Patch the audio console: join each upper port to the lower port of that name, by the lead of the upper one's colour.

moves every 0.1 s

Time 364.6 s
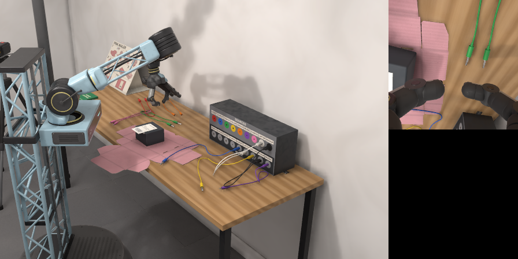C525 R455744854518598491566495575022t500476658i530625657m500522660r470621661e471633754

R469507540501519500500e490510549
R469507540501518500500e489512548
R469507540501518500500
R469507540501518500500
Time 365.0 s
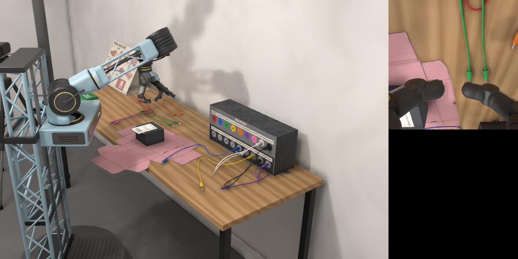C525 R444747868515598487582495557022t500476658i530625657m500522660r470621661e466638775

R469506541501519501500e484512544
R469507540501519500500e483515543
R469507540501518500500e482515540
R469507539502518500500e480514539
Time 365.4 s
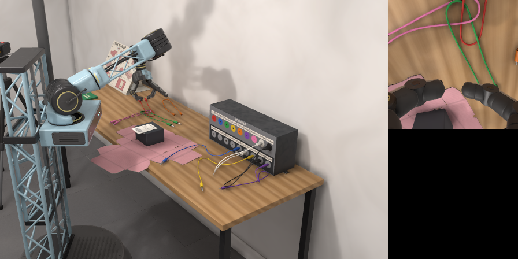C525 R429750887510598484595495530022t500476658i530625657m500522660r470621661e458643793

R472506536502516500500e481512534
R477505530501514500500e482510529
R483504521501510500500e487508521
R489502514501506500500
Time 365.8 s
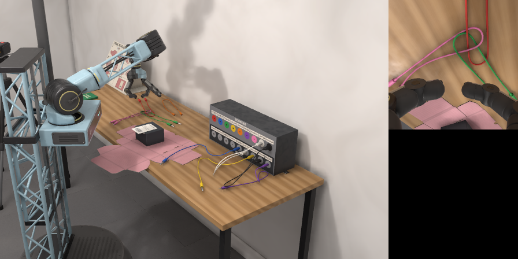C525 R420753898507598483599495512022t500476658i530625657m500522660r470621661e450648806

R495500506501503500500
hold
hold
hold
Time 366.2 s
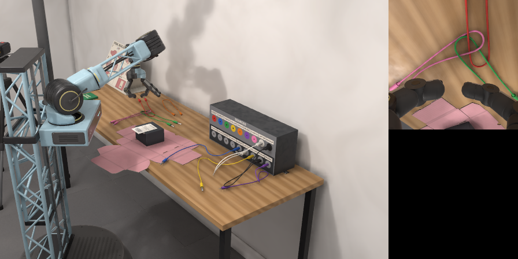C525 R419753899507598483599495510022t500476658i530625657m500522660r470621661e449648807

R498500498500502500500
R495501496500505500500
R491503492499509500500
R488504488498512500500
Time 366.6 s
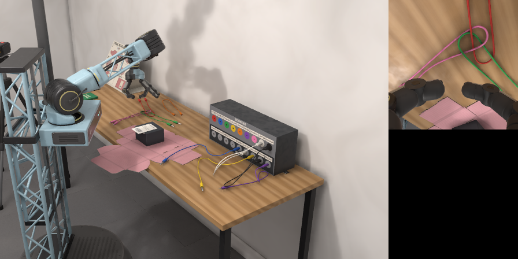C525 R417754897505598482600495501022t500476658i530625657m500522660r470621661e449648807

R484505485498516500500e501499498
R482505483498518500500e502499497
R481505483498519500500e502498496
R481505483498519501500e502496496
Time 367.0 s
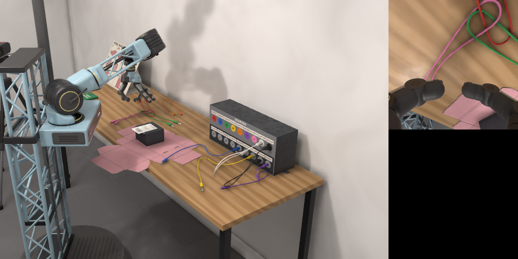C525 R409756890500598478597494476022t500476658i530625657m500522660r470621661e450647806

R480506482498520501500e503497495
R481506482498520501500
R480506482498519501500
R481505483498519502500
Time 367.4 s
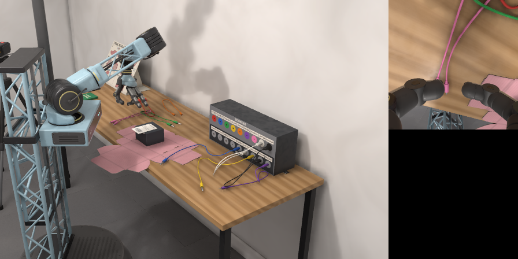C525 R401758883493597477586494450022t500476658i530625657m500522660r470621661e451644804

R481506482498519502500e505497492
R481506482498519502500e506499492
R482505485499517502500
R486504487499515501500e499489495
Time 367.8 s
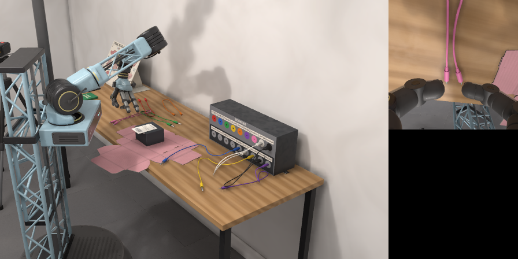C525 R393761876485596478571495429022t500476658i530625657m500522660r470621661e452643801

R490503490499511501500e494485498
R492501493499507501500e493486500
Re496493500
R500500499
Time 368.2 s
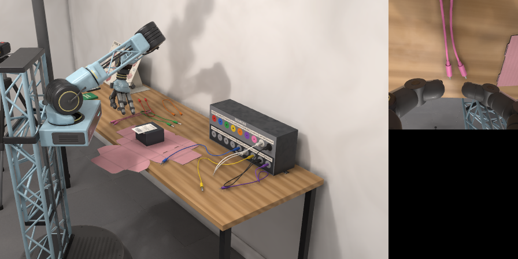C525 R391761874482596478564495423022t500476658i530625657m500522660r470621661e450638800

hold
hold
R498503499499498499500t500501500r500504496e495497505
R496507499498496499500m500499500r500505496e488495511
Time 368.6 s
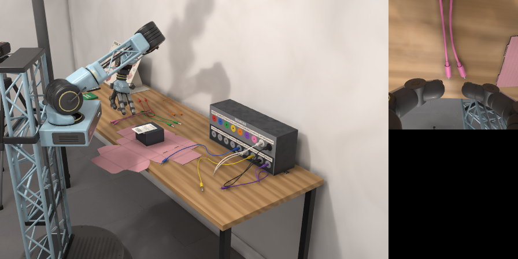C525 R390762874483596477565494425022t500476658i530625657m500522660r470621661e449638801

R492512499497493497500e481495519
R491517498496491496500e480501523
R491521498497491496500r500501499e483508523
R493523498497492497500e488513520
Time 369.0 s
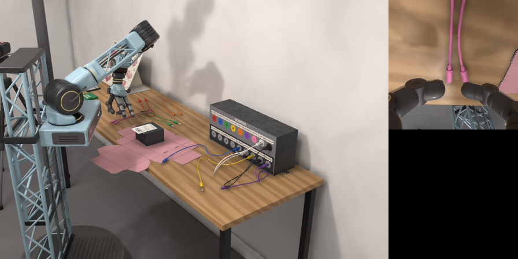C525 R387770873490595471573487433021t500477658i530625657m500521660r470625657e442638809

R496521499e493513514
R498518500500498499500e497511509
R500515500e499509506
R500512499e500507504
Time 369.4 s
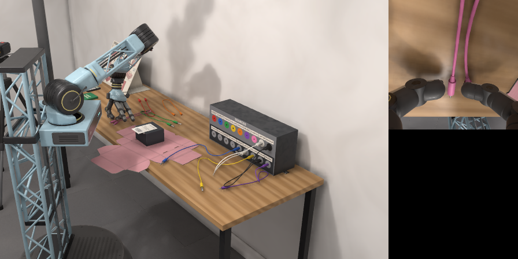C525 R387777873492595470575486436021t500477658i530625657m500521660r470625657e440643814

R500508500e500505503
R500505499e499503502
Re499501501
hold
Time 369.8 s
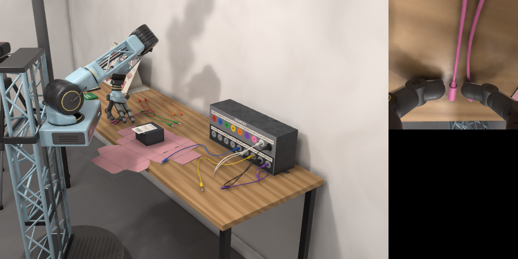C525 R386779873493595470575486436020t500477658i530625657m500521660r470625657e440644814

R500500500
hold
Rt500502500m500499501
Rt500505500m500496501
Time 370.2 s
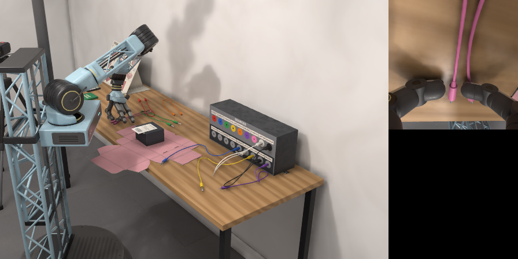C525 R386779873493595470575486436019t500478658i530625657m500520660r470625657e440644814

R500499499
R500498499t500504500m500495500
R500498500t500504500m500495500
Rm500495500
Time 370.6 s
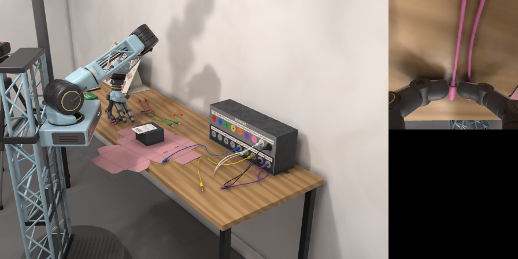C525 R386778873493595470575486436008t500482658i530625657m500514660r470625657e440644814

R500500500t500504500m500495500
Rt500504500m500495500
R500501499t500504500m500495500
R500501500t500501498i500499501m500496497r500499501
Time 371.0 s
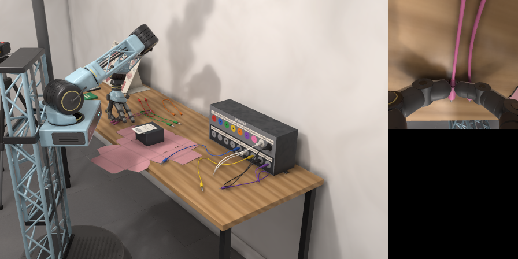C525 R386778873492595470575486436004t500485659i530625657m500512662r470625657e440644814

R500502500t500505496i500494505m500489493r500495504
Rt500509493i500493506m500483488r500493506
Ri500492506m500483489r500493506
R500499500t500511493i500492506m500482489r500492506
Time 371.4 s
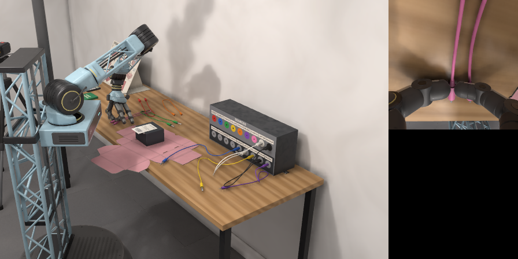C525 R386779873492595470575486436004t500484658i530617663m500511660r470618663e440644814

R500495500i500492506r500492506
R500490499i500492505r500492506
R500485499i500492505m500483490r500492505e501493496
R500480500i500492505r500492505e501490494
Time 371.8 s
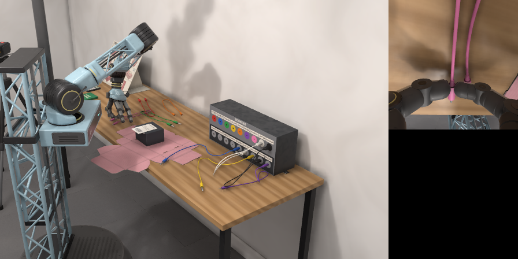C525 R386774873493595470575486436004t500484659i530607670m500511660r470608670e440642813

R500477500i500492505e500488494
R499480500i500492505r500493504e499489495
R499485499i500493504
hold
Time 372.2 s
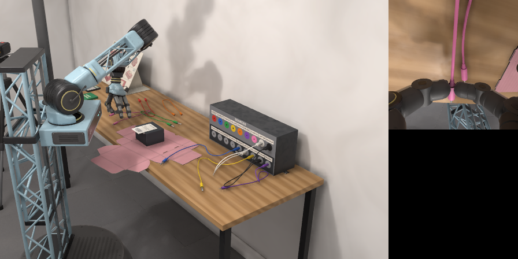C525 R386767873493595470575486436004t500484659i530599675m500511660r470601674e440637811

Rr500497501
R500500500499500500500
Ri500499500r500498501
Rr500496501
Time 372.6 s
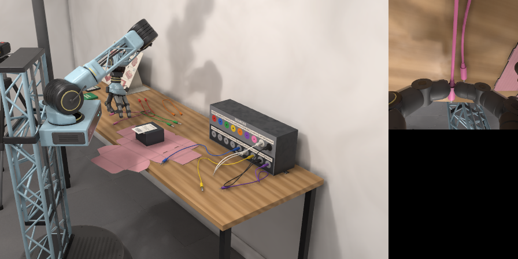C525 R386767873493595469575485436004t500484659i530596676m500511660r470597675e440637811

hold
R498498499500499500500i500498501r500497501
R495495498500497500500
R490491497500495500500
R485487497500493500500
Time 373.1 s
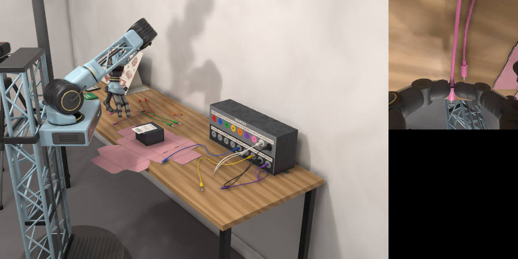C525 R385765872494595469578485439004t500484659i530595676m500511660r470595676e439635811

R480483496500491500500e490491503
R477479496500488500500e489489503
R477476495500487500500e489488502
R478474496500486501500e489486501
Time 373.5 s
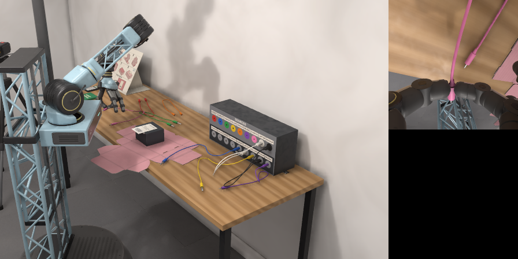C525 R376757871499595469586485451004t500484659i530595677m500511660r470595676e435631812

R482471498500485501500e491487499
R486468499500484502500e492487498
R491466500499483502500e495487495
R495463502499483503500e496487494
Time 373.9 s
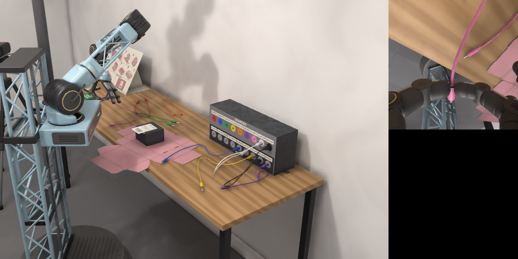C525 R370744870504595470595487472004t500484659i530595677m500511660r470595676e431625811

R498462503499483503500e498489493
R499461503499483503500e498489493
R499460503498482503500e498490494
R499460504498482503500e497490495
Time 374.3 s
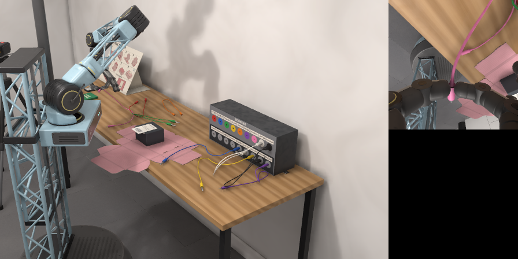C525 R369728871507595470600491497004t500484659i530595677m500511660r470595676e430620808

R500461504498482503500e496491495
R500462503498482502500e496491495
R499461503498482502500e495491496
R498461503497483502500e495492497
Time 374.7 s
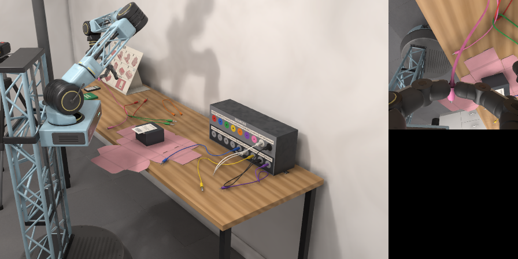C525 R369712873512595470597495523004t500484659i530595677m500511660r470595676e429616805

R499463503497483502500e495493498
R499465503498484502500e495493499
R500470503498486501500e495494499
R500476502498489501500e495495500
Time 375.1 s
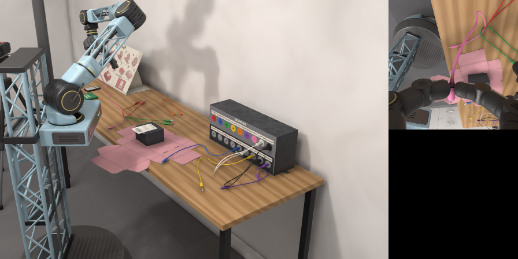C525 R369698874516594471590499544004t500484659i530595677m500511660r470595676e427613804

R499484501498492501500e496497500
R499489501499495500500e498498500
R500495500
hold
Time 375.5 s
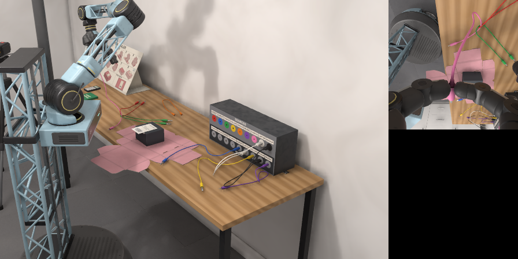C525 R369693875518594471586500552004t500484659i530595677m500511660r470595676e426612804

hold
hold
R499498502500499500500
R499497506499497500500
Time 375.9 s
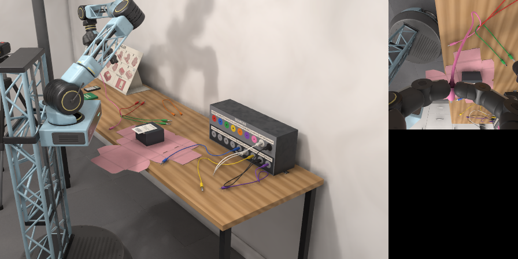C525 R369692876518594471585500552004t500484659i530595677m500511660r470595676e426612804

R499495511499494500500e488496506
R498494515499492499500e481490506
R497490519499490499500e479493510
R497488524499488499500e476494513
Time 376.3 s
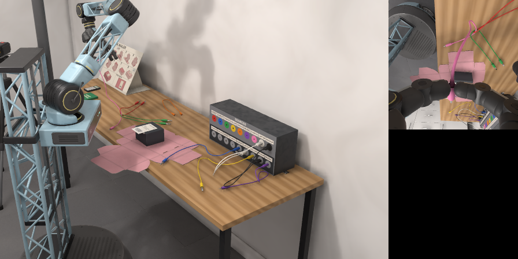C525 R368689882522593471578501562004t500484659i530595677m500511660r470595676e419610808

R498488529499486498500e468491513
R496486531499484498500e461487512
R495484532499483497500e459487512
R496484533499482497500t500512492m500484491e464492513
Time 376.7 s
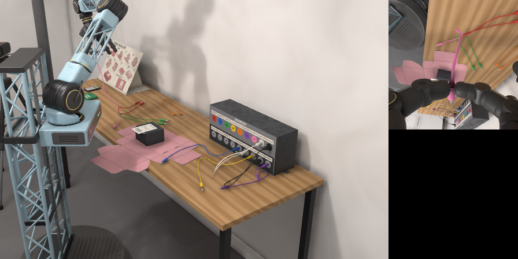C525 R367684896531592475562500578004t500484659i530595677m500511660r470595676e405606813

R498483530499482497500e467493510
R500481526499482497500e473494506
R503478520500482497500
R505477516500482498500
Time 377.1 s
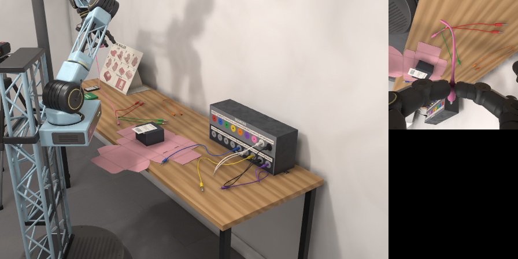C525 R368676906540590482540500591004t500484659i530595677m500512661r470595676e394604817

R509475510500482498500e490485489
R511472504500482498500e491479482
R513469498500481497500
R516468496500481498500
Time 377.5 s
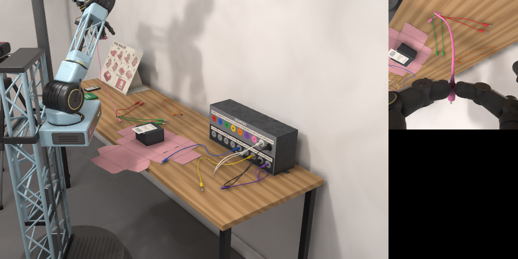C525 R372666908545589491518500598004t500484659i530595677m500512661r470595676e392598811

R518468495500482498500
R516467494500482498500
R516468494500482498500e510482473
R517468495501482498500e511483472
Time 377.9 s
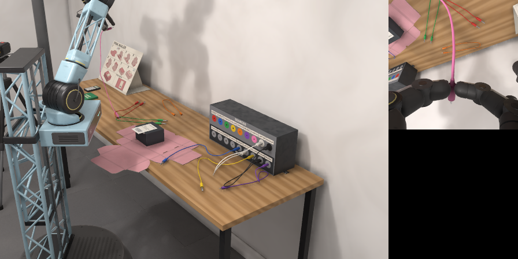C525 R379653907548588504492500600004t500484659i530595677m500512661r470595676e395590800

R518468495501482498500e510484471
R516467494501482498500e509484470
R515467494500482498500
R517469494500483498500
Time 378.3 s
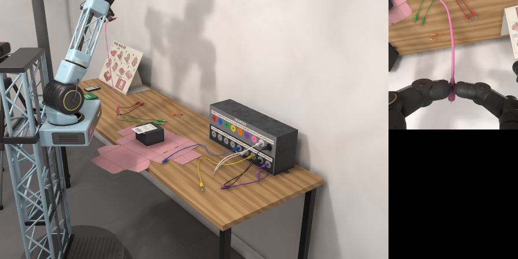C525 R386639905548586517466500594004t500484659i530595677m500512661r470595676e399583787

R516472495501484499500
R513474495501486499500
R511478496501488499500
R508483498500491499500e507497486
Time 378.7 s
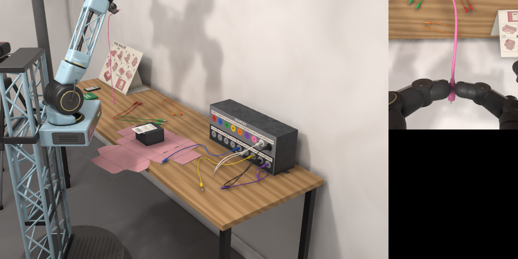C525 R391629903545585528447500585004t500484659i530595677m500512661r470595676e402578776

R506488498500494499500
R504492499500496500500
R502496499
R501498499500499500500
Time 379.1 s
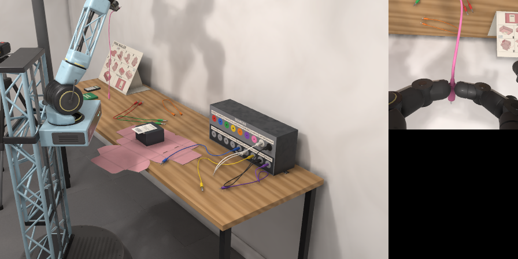C525 R393625903543585531442500581004t500484659i530595677m500512661r470595676e404578774

hold
hold
hold
hold
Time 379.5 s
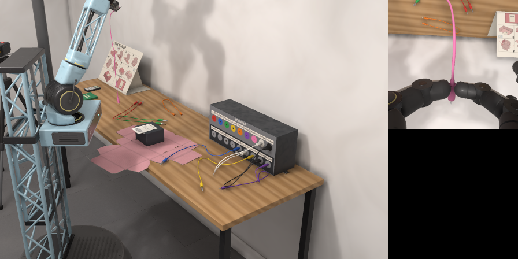C525 R393625903543585531441500581004t500484659i530595677m500512661r470595676e404578774

R500500500
hold
hold
hold
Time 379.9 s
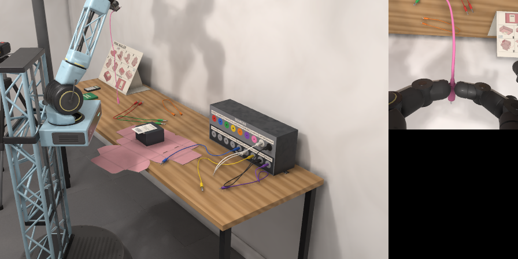C525 R393625903543585531441500581004t500484659i530595677m500512661r470595676e404578774

hold
hold
hold
hold
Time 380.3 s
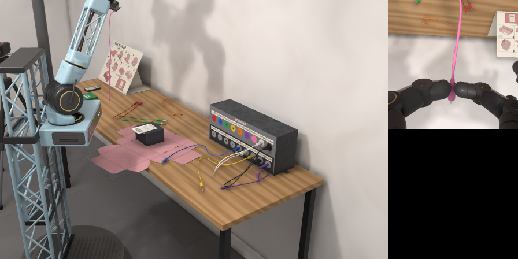C525 R393625903543585531441500581004t500484659i530595677m500512661r470595676e404578774

hold
hold
hold
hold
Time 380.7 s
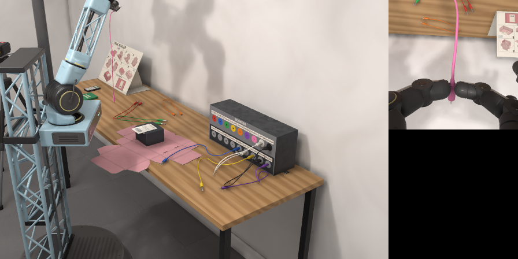C525 R393625903543585531441500581004t500484659i530595677m500512661r470595676e404578774

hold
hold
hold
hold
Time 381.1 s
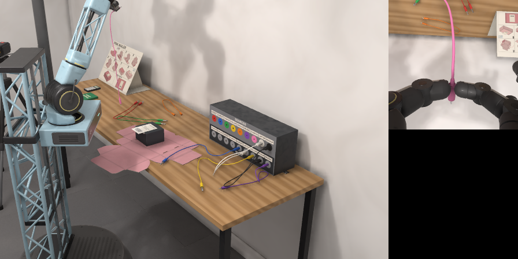C525 R393625903543585531441500581004t500484659i530595677m500512661r470595676e404578774

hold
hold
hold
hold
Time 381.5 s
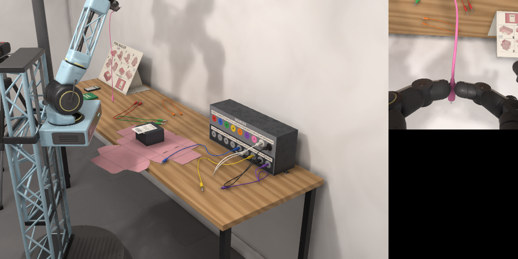C525 R393625903543585531441500581004t500484659i530595677m500512661r470595676e404578774

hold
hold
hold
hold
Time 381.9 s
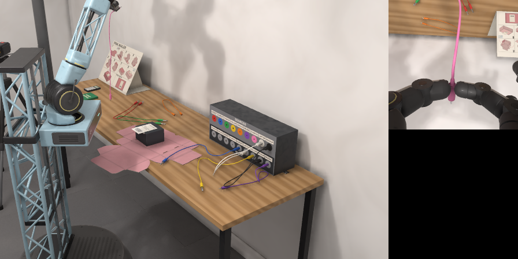C525 R393625903543585531441500581004t500484659i530595677m500512661r470595676e404578774

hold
R502500497
R505499494
R508498491
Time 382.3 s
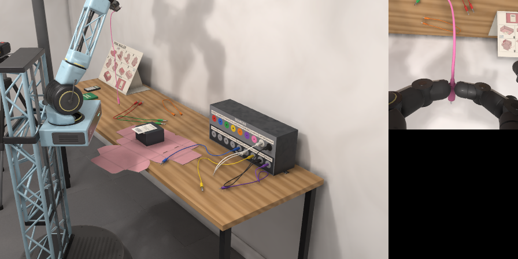C525 R394625902543585531441500581004t500484659i530595677m500512661r470595676e404577772

R510498489
R512499486
R515498483
R519498479e505494475
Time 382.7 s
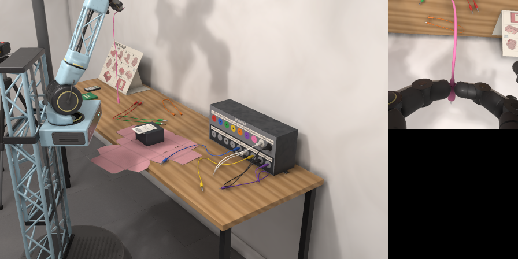C525 R400624896543585531441500581004t500484659i530595677m500512661r470595676e404575765

R521497477e503493472
R524497475e492488466
R524496473e477483462
R521497474e469482465
